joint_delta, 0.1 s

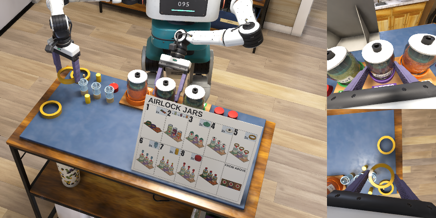R joints 94 80 -82 98 -88 101 -131, 407 -469 137, 0 0 -100, -51 -86 0, 89. L joints 97 8 -112 124 34 -83 111, 442 -55 79, 73 -23 -64, -30 -95 0, 89. Torso joints 379. Base. Camera 1689 -67 1318, -69 0 -73, -4 100 4

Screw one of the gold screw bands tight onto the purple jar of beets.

R560453473535532524556487 L505499499500504503502487 T499 B500500500
